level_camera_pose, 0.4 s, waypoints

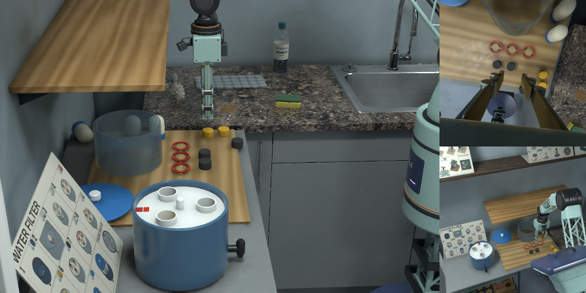R -35 782 1837, 1 100 -1, -6 1 100, 54. Camera 946, 0 45 90, 100 0 0
R491695709501600499494501600054

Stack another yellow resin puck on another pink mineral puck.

R491717745500600501495499600054
